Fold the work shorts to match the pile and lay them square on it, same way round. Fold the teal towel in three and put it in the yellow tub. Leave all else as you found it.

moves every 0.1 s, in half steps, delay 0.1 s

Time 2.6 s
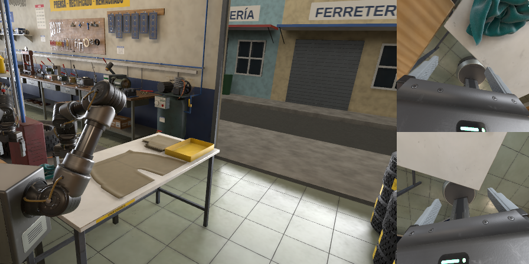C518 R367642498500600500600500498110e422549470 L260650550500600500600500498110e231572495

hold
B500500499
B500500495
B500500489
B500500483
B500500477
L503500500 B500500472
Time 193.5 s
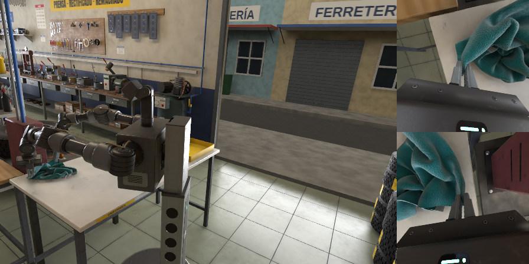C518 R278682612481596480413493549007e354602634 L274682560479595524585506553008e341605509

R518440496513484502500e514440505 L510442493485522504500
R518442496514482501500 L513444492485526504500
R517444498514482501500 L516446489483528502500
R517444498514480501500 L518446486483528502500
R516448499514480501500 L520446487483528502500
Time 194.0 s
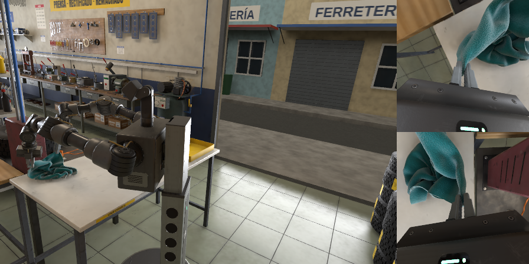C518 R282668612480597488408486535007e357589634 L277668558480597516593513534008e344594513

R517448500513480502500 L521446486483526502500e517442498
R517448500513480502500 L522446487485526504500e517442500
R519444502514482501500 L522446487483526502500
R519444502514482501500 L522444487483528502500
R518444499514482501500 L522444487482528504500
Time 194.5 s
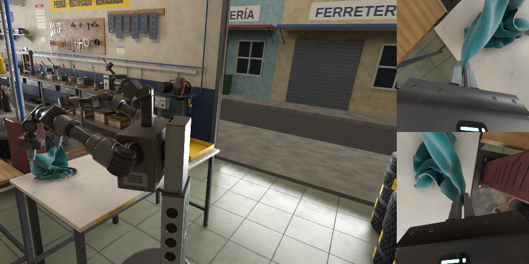C518 R286655612480598496403481518007e360578632 L282655555481598507598519510007e349581513

R519444502513482502500 L521442488485526504500e520458503
R520438500509486504500 L522438491489518504500e520456493
R523436502505494506500 L522436491495510506500e516454482
R524434501502500507500 L520434493498504509500
R526432502502502507500 L520432493501502508500
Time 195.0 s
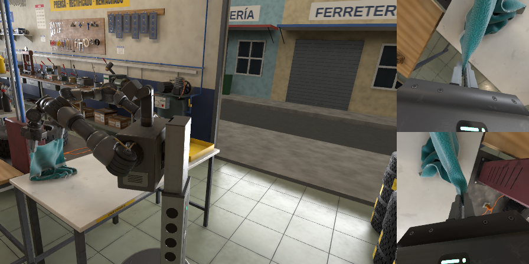C518 R291641612477597501403477507007e366567634 L287641553477597502597523493007e353570511

R526432505501502508500 L520432493500502507500
R528432506500502507500 L522430494501502506500
R528430509500502507500e542454517 L522430497500502507500
R528428509500502507500 L522430497501502508500
R528428506502502507500 L522430494501502508500
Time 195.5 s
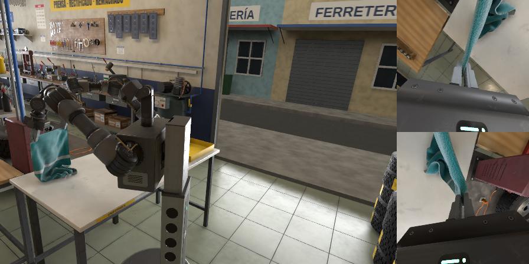C518 R297625613471596502405471508007e375557638 L292625552471596502595529491007e359559506

R528430503502502507500 L520428493502502507500e536450485
R523430502501502508500 L519428494500502507500
R524430505501502508500 L520428493500500507500
R524428505501502508500 L522428497501500508500
R522428504501502508500e542460491 L521428496501500508500
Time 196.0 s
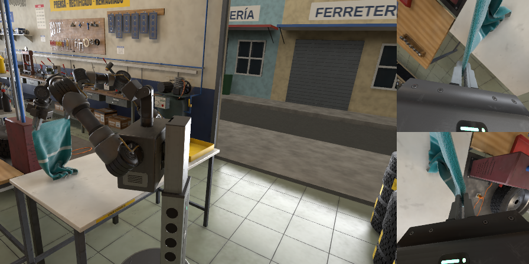C518 R303608614465594503407465509007e384549640 L296608551465594504593535491007e367549504

R519428502501500508500e547456488 L518430493501500508500
R519428502503500510500e545458484 L517428490500500510500
R519428504503500510500 L518428493500500510500
R518430503503502510500 L519428494501498508500
R516434502502502507500 L516432495500498507500
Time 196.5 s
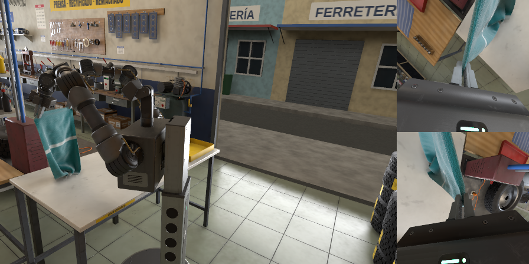C518 R308591614458591503410458509007e394540637 L301591550458591505590542490007e376542503

R513440502502502507500 L514438495500500507500
R510452503 L509450494500500507500
R508464503502500504500 L508464493
R503480502 L504480495
hold
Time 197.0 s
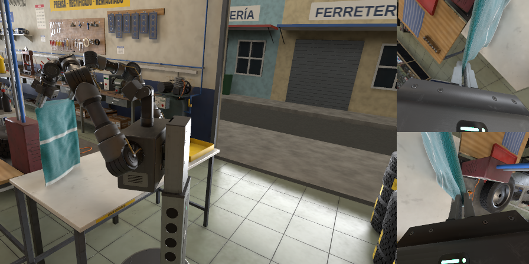C518 R311579614454589504412454509007e398536634 L304579550454588505588547491007e381538505

hold
hold
hold
hold
R500498503 L500496497
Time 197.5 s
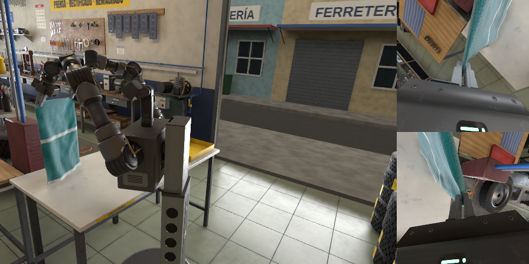C518 R310579614454588504412453509007e398536634 L304579550454588505588547491007e381538506

R500488503e502484501 L500488497e502482494
R499474504e502468501 L500472497e500466493
R500458503e502454501 L500456497e499452494
R500446503e501450496 L500444497e502450504
R500438503e500446490 L500438497e504450508
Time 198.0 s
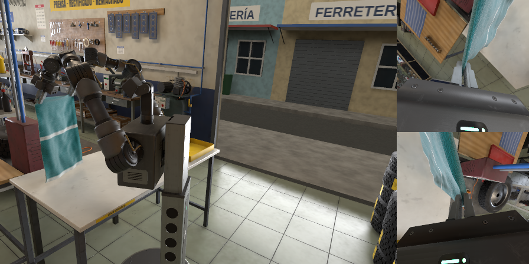C518 R311573614454588504412453509007e398529634 L304573550454588505588547491007e382531506

R498440503e499446492 L498438496e504450508
R498448503e500450497 L498446496e500450500
R498452503e500450500 L498450496e498450499
R498452503e500450500 L497450498e500450497
R500452503e500450500 L498450499e500450497
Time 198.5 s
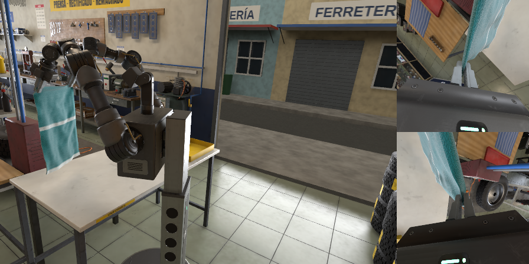C518 R310559614454588504412453508007e399516633 L304559550454588505588547491007e382519507

R500452503e500450500 L500450497e500450497
R500452503e500452500 L500450497e500450497
R499456504e498452503 L498456496e496450495
R498466503e498458509 L498468496e492454487
L498484496
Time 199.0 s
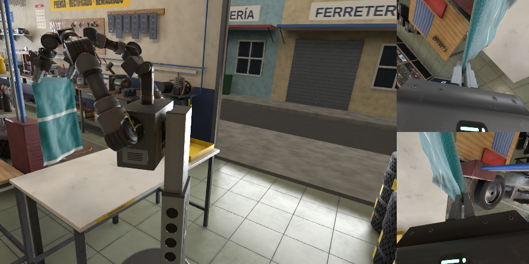C518 R311548614454588504412453508007e398505634 L304548550453588505588547491007e382507506

hold
hold
R499500504 L498500499
hold
hold
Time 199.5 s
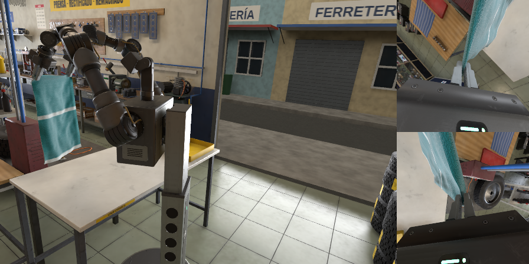C518 R310546614454589504412453509007e398503634 L304547550454588505588547491007e382506505

hold
hold
hold
hold
hold
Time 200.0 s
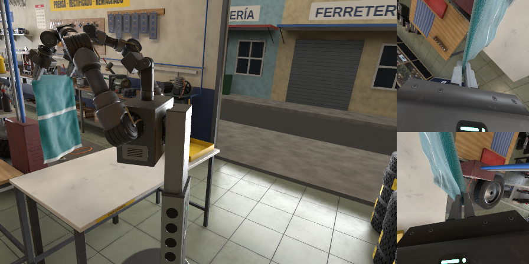C518 R310546614454589504412453509007e398503634 L304547550454588505588547491007e382506505

hold
hold
hold
hold
hold
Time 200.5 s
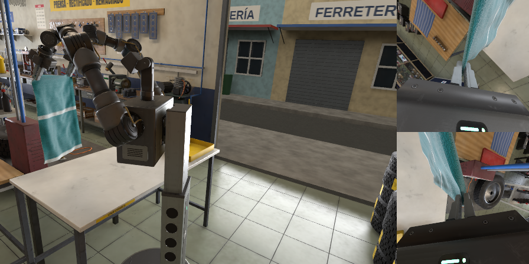C518 R310546614454588504412453509007e398503634 L304546550454588505588547491007e382506506

hold
hold
hold
hold
hold
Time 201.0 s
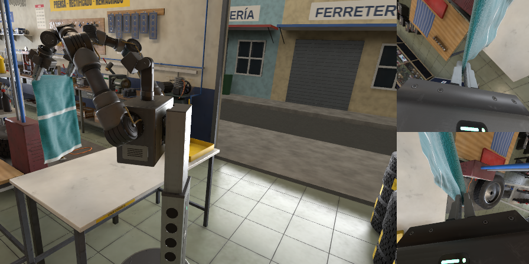C518 R310546614454588504412453509007e398503634 L304546550454588505588547491007e382506506

hold
hold
hold
hold
hold
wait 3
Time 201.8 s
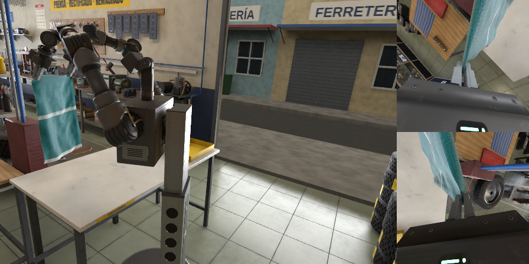C518 R310546614454588504412453509007e398503634 L304546550454588505588547491007e382506506

hold
hold
hold
hold
B499500498
B496500488
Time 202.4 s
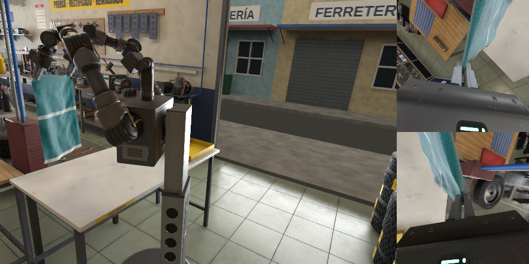C518 R310546614454588504412453509007e399503634 L304546550454588505588547491007e382506506

B490500472
R505500506 L503498500 B485501455
L509496504 B480501442
R512498511 B476501433
L505498504 B474502427
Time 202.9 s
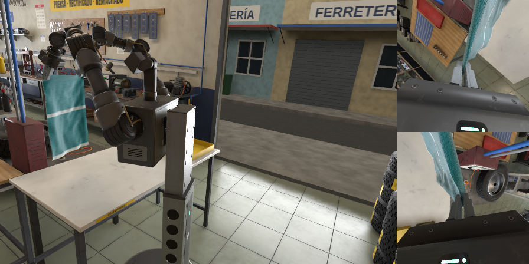C518 R328546632455589510414454520007e422503641 L313547569455589511586546479007e385506516

R503500502502502501500 B474502425
B475502429
B477501437
L495500494 B481501446
L495500494 B486501459
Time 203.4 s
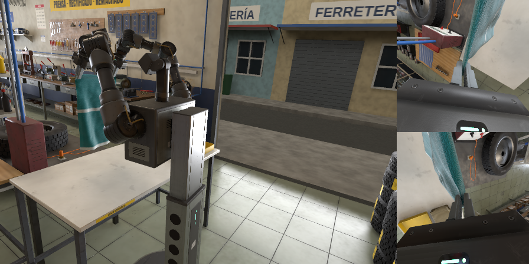C518 R368546658458588521422453541007e459503643 L337546601459588522578547458007e393506532

R494502501 B491500475
R492504501 L489502494
R488504499
hold
hold
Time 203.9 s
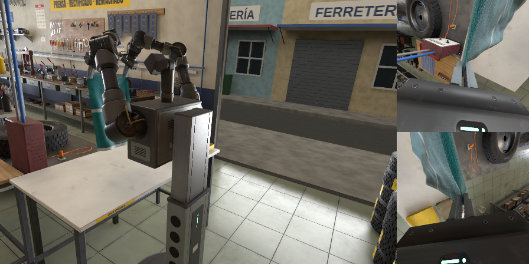C518 R377546662459588524425453546007e465503642 L344546607460588524575547454007e395506534

hold
hold
R503498500500500500500 L503498500
R498500499 L498500499
hold
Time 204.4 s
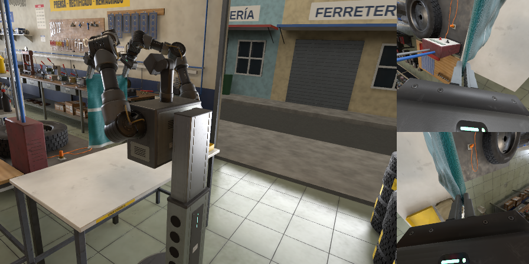C518 R377546662459588524425453546007e465503642 L344546607460588524575547454007e395506534

hold
R489504502 L487504498
R477508500502502501500 L474508498502500501500
R457516500 L454514498
R446520499503500502500 L440518497502500504500
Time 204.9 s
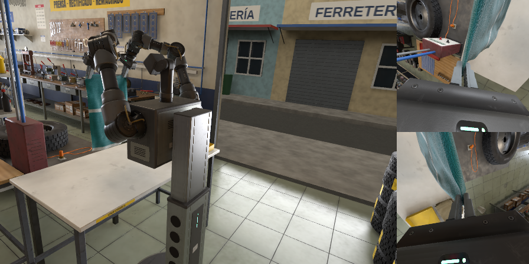C518 R375547662459588524425452546007e462504641 L341547607460588525575547454007e392506533

R437524500503500502500 L434522498
R440524503502502504500 L437524498502500504500
R445526504502502504500 L442526501502500504500
R448524506502502504500 L442526501502500504500
R448528506505502504500 L443528502502500504500
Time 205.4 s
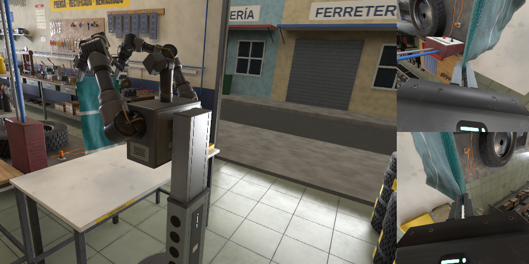C518 R361552662457587525426450545007e451509639 L327552607458587526574550454007e385511534

R446530509 L442528504502500504500
R447532510503502502500 L444530505502500504500
R449532512502502504500 L445530506502500504500
R452532514 L448532509502500504500
R454534515503500502500 L450532510502500504500
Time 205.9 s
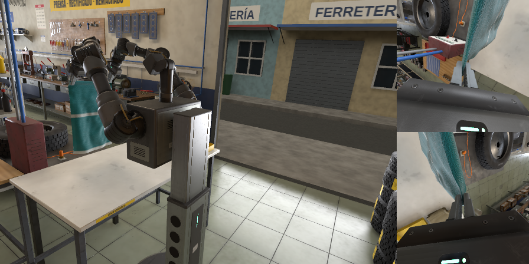C518 R349559663455585527428447545007e441515638 L315559608456585528572552455007e378517536

R454536515503500502500 L450536510
R452538514 L447538510502498504500e470544523
R452542517503502502500 L449542512e470550527
R456544519 L453542512e475548526
R460542517503502502500 L458540513500500503500e480542523
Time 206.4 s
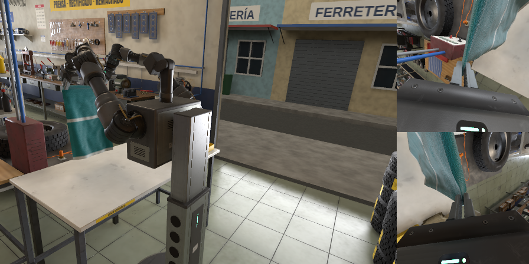C518 R338567666453584528429446544007e431523636 L304567611454584529571555456007e372526541

R465536516 L463536512
R474530515e471538498 L470530510
R482522511502500501500e476532502 L478522506
R490514507e488520503 L486514502
hold
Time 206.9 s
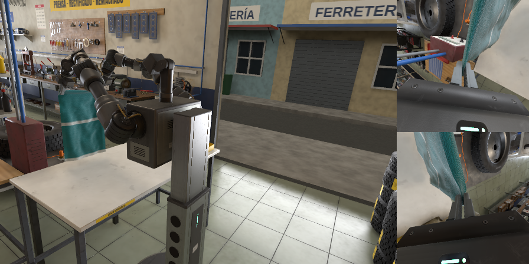C518 R331574669452583529429444544007e424530635 L297574614453583529571555456007e370533546

hold
hold
hold
hold
hold
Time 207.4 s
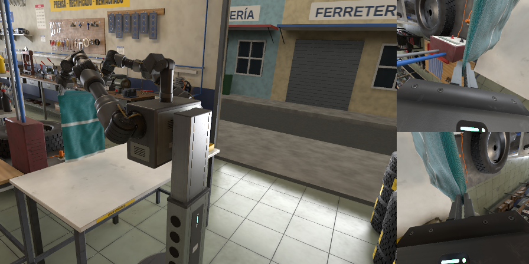C518 R331575669452583529429444543007e424530635 L297574614453583529571555456007e370533546

hold
hold
hold
R503514500 L500514497
R504530498 L504530498
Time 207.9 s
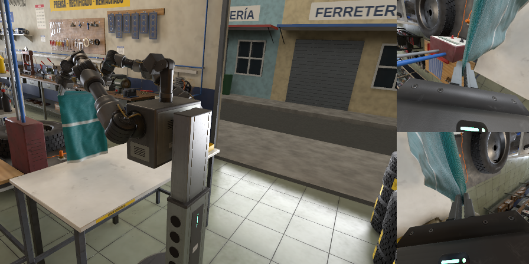C518 R331575669452583529429444543007e425530636 L297575614453583529570556456007e369533546

R512550494 L510548493
R518558489 L520556487
R530558480498502499500 L530558480
R539552474 L539554474498500499500
R545550474498500496500 L544550471498500496500
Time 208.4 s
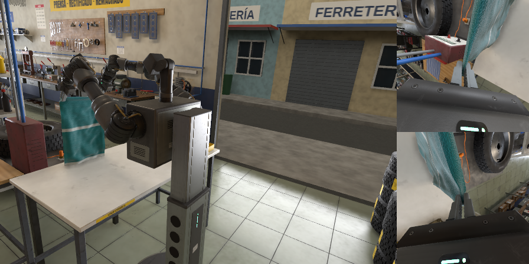C518 R335586666453583529429445544007e430531646 L301586612453583529570556456007e362531534

R546550472498500493500 L546548469496500495500
R546550472496500492500 L547548470496500492500
R546550472496500492500 L546550469496500492500
R547548470495500494500e522502524 L544548468494500491500e485500474
R550548470494500491500 L547548468494500491500e488500476
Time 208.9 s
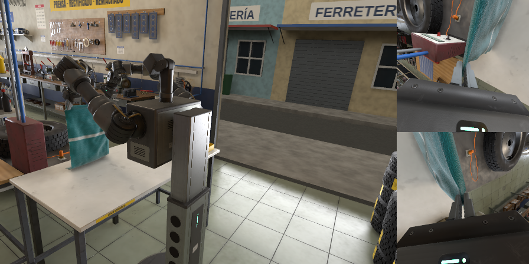C518 R345597659456586527427449545007e436532653 L312597605457586527573551455007e356531526

R550546470494500491500 L548546469493500492500
R549546472494500491500 L547546470495500494500
R546550472494502491500 L544548471494500491500
R545552474493502490500 L544550471494500488500
R544552471494500488500 L544550471492500487500
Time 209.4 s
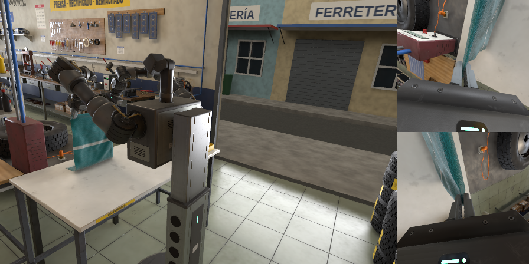C518 R356608653462590523424455547007e439534658 L323608598462589524576545453007e353533522

R546552472494500488500 L544550471491500488500
R546552472494500488500 L544550471493500490500
R545552474491500488500 L544552471493500490500
R543552472491500488500e498514509 L542550471493500490500
R543550472494500488500e498514509 L542550471491500488500
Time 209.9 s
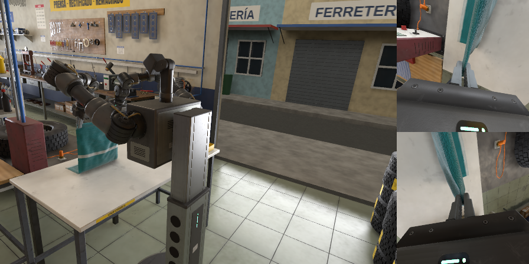C518 R367620646470594518420465549007e439538662 L333620591470594519579535450007e350538520

R543552472494500488500e496518509 L543550472491500488500e492516501
R545552474492500487500e494524511 L543552472492500487500e492518501
R545552474492502487500 L543552472492500487500
R545552474492502487500 L543552472492500487500
R543552472492500487500 L542550471491500488500
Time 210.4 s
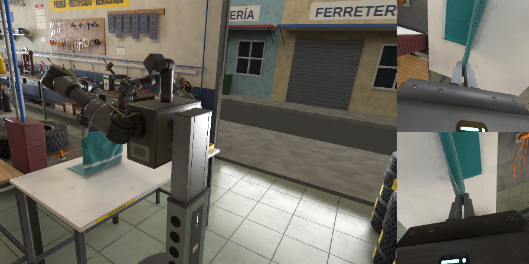C518 R377632640479597513418476551007e438543664 L343632585480597513582524449007e347542520

R542552474491500486500 L542552471491500488500
R543554472491500486500 L542552471492500487500
R542552474492500487500 L540552473492500487500
R539548474492500487500 L538548476492500487500
R534542478494500488500 L534544478491500488500
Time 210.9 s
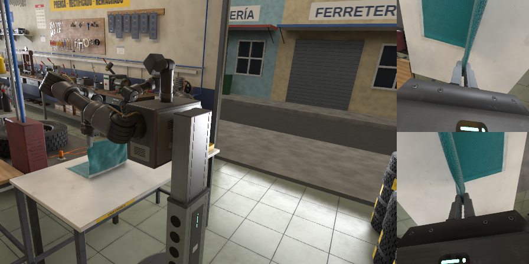C518 R387645633489599506416488552007e435551666 L353644579490599507584512447007e344550521

R528534483494500491500 L528534483494500491500
R521526488495500494500 L521526486495500494500
R512514494 L510512493
L505506496
hold
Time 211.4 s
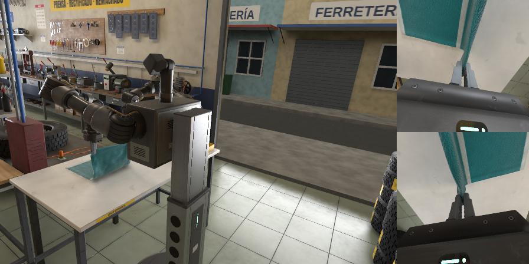C518 R392651630495600502415495553007e435555667 L358651576495600503585505447007e343554522

hold
hold
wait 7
R508508499500500497500e497498498 L507508498498500499500
R515518496 L514518495
R519530494498500496500 L520530493496500495500
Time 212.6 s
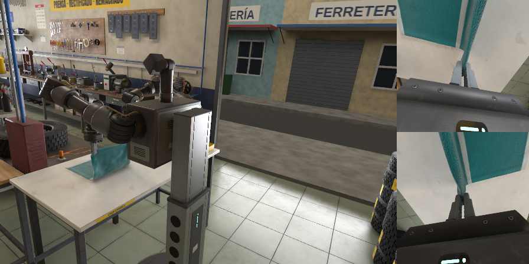C518 R393652630496600502415495553007e434555667 L359652576496600502585505447007e343555523

R519538494496500495500 L520538493496500495500
R515542496496500492500 L515542494496500492500e497528510
R508544499496500492500 L507544498498500493500
R500544503496500492500 L499544502496500492500
R494544505496500492500 L492544504495500494500
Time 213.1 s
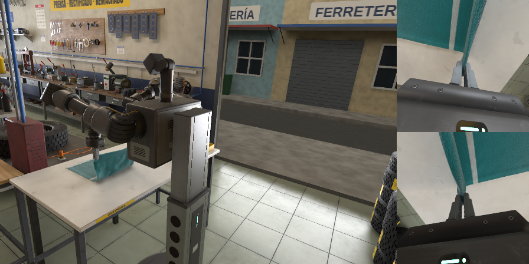C518 R396661629501600499415501553007e432563668 L362661575501600500585499447007e342562525

R488544509496500492500 L487544508495500494500
R484544511496500495500 L483542510495500494500
R483540512496500495500 L482540511496500495500
R480536513 L479538512498500496500
R476534515498500496500 L478536513
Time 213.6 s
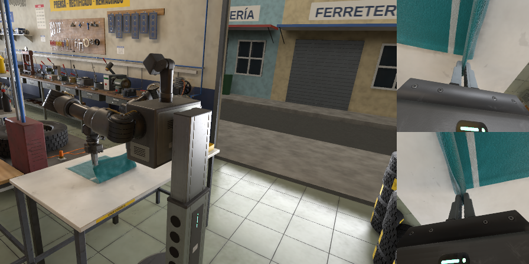C518 R393671631506600496415507553007e429571667 L359671577506600496585493447007e342571529

R472534517 L474532515500500497500
R474534518500500497500e480520483 L472532517497500498500
R473534520500500497500 L470532517
R471532518 L471534518
R473534520500500500500 L470532517502500501500
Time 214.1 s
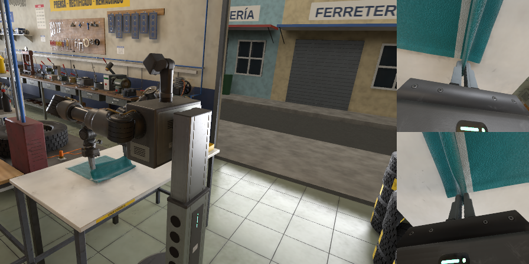C518 R386679635509600495415510552007e425576663 L352679581508599494584490447007e343577533

R471532518502500504500 L472534517503500502500
R474534518504500505500 L472532517504500505500
R475532516505500506500 L475532516504500505500
R479530514505500506500 L478530513504500508500
R486524509504500505500 L483526510e506512512
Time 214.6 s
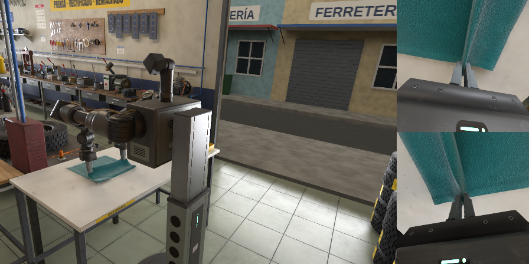C518 R380687639505600497415506553007e423583661 L346687585506600497585493447007e345583536

R490518507502500504500 L489520504504500505500
R495512504 L493510502
R499504502502500501500
hold
hold
